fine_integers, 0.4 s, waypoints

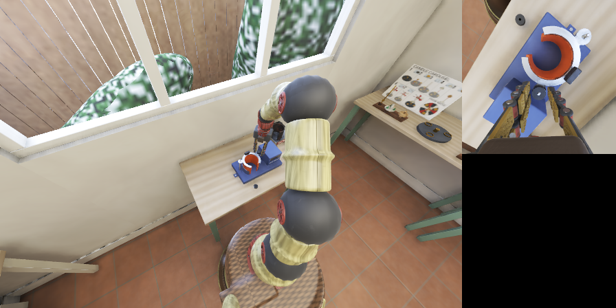R 538 -223 146, 1 -1 -100, 69 73 0, 34. Camera 46 161 920, 55 -23 -80, -38 -93 0
53791,-22275,14633,11612,29095,-74,3356

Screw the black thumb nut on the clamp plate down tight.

53837,-22289,14556,9713,29797,-38,1861
